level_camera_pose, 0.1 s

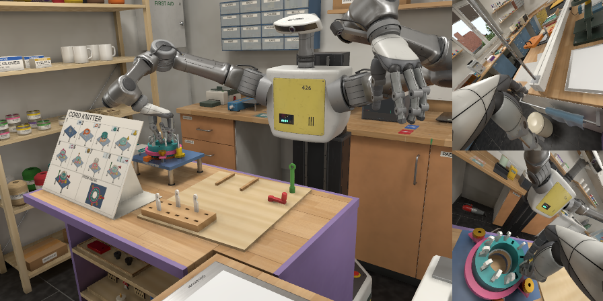R -241 366 1359, 9 100 0, 94 -8 33, 2, tips 16 37 135, 17 63 136, 7 47 75, -11 44 66. L 315 166 758, 0 100 0, -14 0 99, 104, tips 9 10 133, 25 -112 135, 7 -113 135, -11 -113 131. Base. Camera 1362, -1 30 96, 100 5 0
R440592590509600500594492533002t500500500i500500500m500500500r500500500 L579542439500600500486500599104t500500500i500500500m500500500r500500500 B500500500

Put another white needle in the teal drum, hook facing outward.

R440588590509600500594492533005t499498500i499503500m500499504r500499504
